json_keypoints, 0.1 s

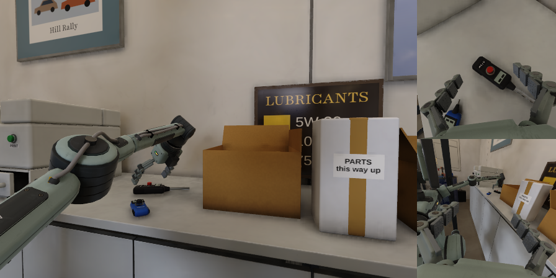R 309 -336 1198, 36 93 -7, 93 -37 -9, 116. L 789 440 1055, 24 64 -73, 94 -35 0, 113. Camera 155 26 1219, 96 29 -3, 29 -96 0
{"right": {"points": [265.7, -447.9, 1206.8, 246.0, -311.4, 1204.7, 371.9, -361.1, 1192.1]}, "left": {"points": [760.3, 363.3, 1143.4, 851.5, 416.4, 1055.7, 726.7, 462.9, 1055.0]}}

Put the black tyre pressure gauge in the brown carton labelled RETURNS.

{"right": {"points": [266.0, -447.7, 1206.5, 246.2, -311.2, 1204.5, 372.2, -360.9, 1191.8]}, "left": {"points": [766.3, 373.1, 1122.4, 850.9, 429.2, 1034.6, 737.9, 470.1, 1034.1]}}
